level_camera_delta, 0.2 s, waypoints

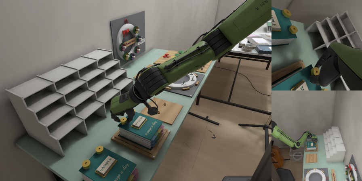R -69 438 495, -1 95 31, -100 -2 3, 9, tips 15 29 125, 15 64 125, 7 43 72, -10 40 64. Base. Camera 518, -3 53 85, 100 5 0

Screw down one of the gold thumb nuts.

R500499501496507501491t501516495i502487496m500500497r500500497 B500500500
